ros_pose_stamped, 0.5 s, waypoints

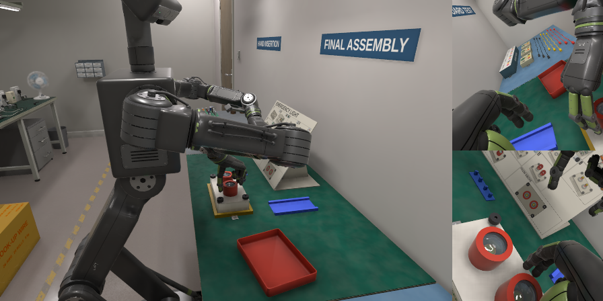R 271 85 85, -1 1 -100, 88 48 0, 72, tips 14 3 124, 24 91 126, 5 90 126, -10 42 59, -22 40 53. L 389 166 175, -7 -31 -95, -13 94 -30, 65, tips 15 -7 124, 24 -86 126, 6 -87 125, -10 -40 66, -21 -39 59. Base. Camera 100 -776 564, 17 92 -37, 98 -18 -1
right_pose: {position: {x: 0.2706, y: 0.0852, z: 0.0853}, orientation: {x: -0.510, y: -0.860, z: -0.002, w: 0.006}}
right_gripper: {position: 0.0720}
right_thumb: {thumb_x: 0.0143, thumb_y: 0.0032, thumb_z: 0.1243}
right_index: {index_x: 0.0240, index_y: 0.0908, index_z: 0.1259}
right_middle: {middle_x: 0.0054, middle_y: 0.0895, middle_z: 0.1258}
right_ring: {ring_x: -0.0100, ring_y: 0.0417, ring_z: 0.0590}
right_little: {little_x: -0.0216, little_y: 0.0397, little_z: 0.0528}
left_pose: {position: {x: 0.3886, y: 0.1658, z: 0.1749}, orientation: {x: 0.060, y: -0.985, z: 0.156, w: 0.044}}
left_gripper: {position: 0.0649}
left_thumb: {thumb_x: 0.0150, thumb_y: -0.0066, thumb_z: 0.1242}
left_index: {index_x: 0.0242, index_y: -0.0863, index_z: 0.1256}
left_middle: {middle_x: 0.0058, middle_y: -0.0868, middle_z: 0.1253}
left_ring: {ring_x: -0.0100, ring_y: -0.0400, ring_z: 0.0659}
left_little: {little_x: -0.0213, little_y: -0.0390, little_z: 0.0592}
base: {forward: 0.0000, left: 0.0000, turn_left: 0.000}

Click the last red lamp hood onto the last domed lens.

right_pose: {position: {x: 0.2789, y: 0.0642, z: 0.1509}, orientation: {x: -0.511, y: -0.860, z: 0.001, w: 0.003}}
right_gripper: {position: 0.0710}
right_thumb: {thumb_x: 0.0153, thumb_y: 0.0036, thumb_z: 0.1243}
right_index: {index_x: 0.0240, index_y: 0.0903, index_z: 0.1258}
right_middle: {middle_x: 0.0063, middle_y: 0.0901, middle_z: 0.1253}
right_ring: {ring_x: -0.0099, ring_y: 0.0405, ring_z: 0.0656}
right_little: {little_x: -0.0210, little_y: 0.0388, little_z: 0.0590}
left_pose: {position: {x: 0.3885, y: 0.1658, z: 0.1749}, orientation: {x: 0.059, y: -0.985, z: 0.156, w: 0.043}}
left_thumb: {thumb_x: 0.0150, thumb_y: -0.0063, thumb_z: 0.1239}
left_middle: {middle_x: 0.0058, middle_y: -0.0866, middle_z: 0.1252}
left_ring: {ring_x: -0.0100, ring_y: -0.0400, ring_z: 0.0653}
left_little: {little_x: -0.0210, little_y: -0.0390, little_z: 0.0592}
base: {forward: -0.0001, left: 0.0001, turn_left: 0.000}
